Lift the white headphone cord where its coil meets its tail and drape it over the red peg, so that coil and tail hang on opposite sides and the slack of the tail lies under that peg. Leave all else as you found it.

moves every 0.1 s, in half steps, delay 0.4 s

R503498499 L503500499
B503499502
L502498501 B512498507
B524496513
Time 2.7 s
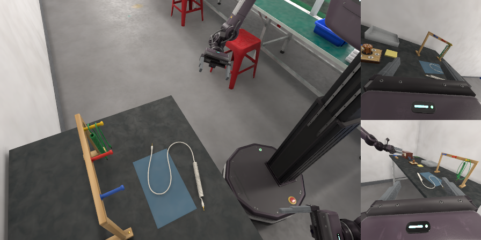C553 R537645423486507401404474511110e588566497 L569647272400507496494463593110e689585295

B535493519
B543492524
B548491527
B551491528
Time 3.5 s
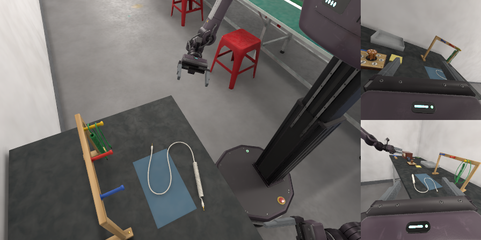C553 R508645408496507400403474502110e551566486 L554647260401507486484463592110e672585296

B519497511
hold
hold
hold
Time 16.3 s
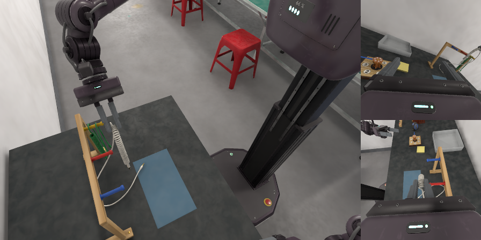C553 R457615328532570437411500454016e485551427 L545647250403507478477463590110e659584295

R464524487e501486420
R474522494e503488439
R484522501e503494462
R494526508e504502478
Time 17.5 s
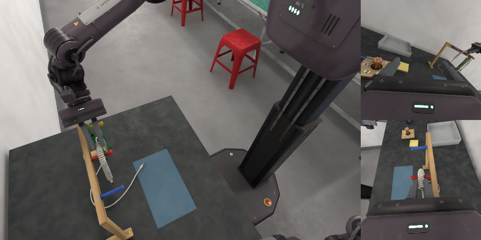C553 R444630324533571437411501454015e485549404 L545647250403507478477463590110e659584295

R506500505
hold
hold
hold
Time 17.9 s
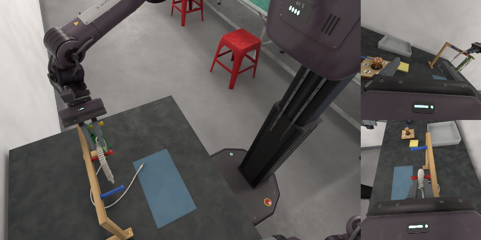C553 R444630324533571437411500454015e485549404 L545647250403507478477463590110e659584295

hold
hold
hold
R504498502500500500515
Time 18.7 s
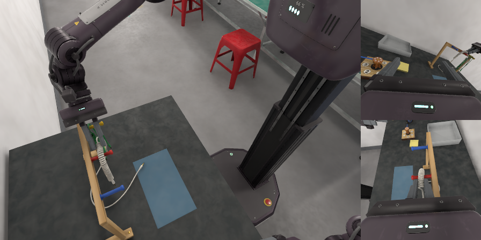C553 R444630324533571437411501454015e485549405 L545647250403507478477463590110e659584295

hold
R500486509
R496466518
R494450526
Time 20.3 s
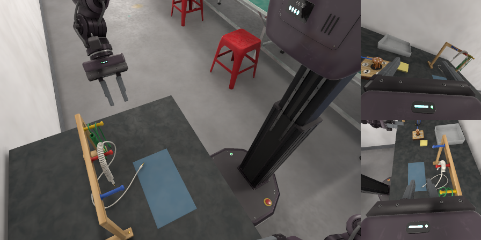C553 R459612353532571437411500455030e489541448 L545647251403507478477464590110e659585295

hold
hold
hold
hold
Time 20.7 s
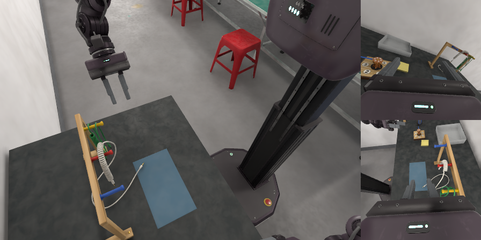C553 R459612353533571438411501454030e489541448 L545647250403507478477463590110e659585295

hold
hold
hold
hold
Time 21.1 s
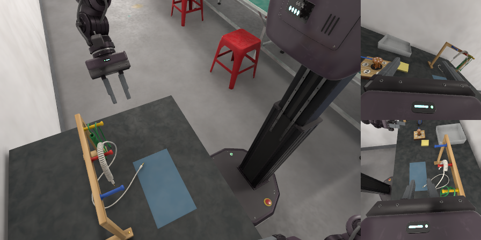C553 R459612353533571437411501454030e489541448 L545647250403507478477463590110e659585295

hold
hold
hold
hold
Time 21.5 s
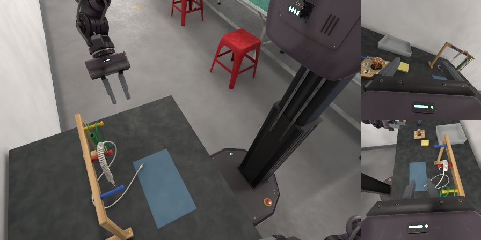C553 R459612353533571437411501454030e489541448 L545647250403507478477463590110e659585295

hold
hold
hold
hold
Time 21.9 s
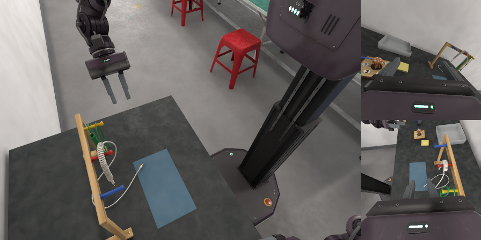C553 R459612353533571437411501454030e489541448 L545647250403507478477463590110e659585295

done
